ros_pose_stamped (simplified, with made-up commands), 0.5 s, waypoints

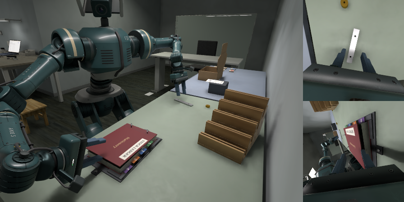R 448 -314 71, -19 91 -38, 8 -37 -93, 46. L 314 311 62, 28 -2 -96, -6 -100 1, 47. Base. Camera 849 -502 410, -64 66 -39, 72 70 1
right_pose: {position: {x: 0.4479, y: -0.3139, z: 0.0712}, orientation: {x: -0.825, y: -0.088, z: 0.059, w: 0.556}}
right_gripper: {position: 0.0458}
left_pose: {position: {x: 0.3145, y: 0.3106, z: 0.0617}, orientation: {x: 0.990, y: -0.027, z: 0.141, w: 0.008}}
left_gripper: {position: 0.0467}
base: {forward: 0.0000, left: 0.0000, turn_left: 0.000}

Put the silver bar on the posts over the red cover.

right_pose: {position: {x: 0.4487, y: -0.3474, z: 0.1079}, orientation: {x: -0.881, y: -0.133, z: 0.020, w: 0.453}}
left_pose: {position: {x: 0.3144, y: 0.3107, z: 0.0616}, orientation: {x: 0.990, y: -0.027, z: 0.141, w: 0.008}}
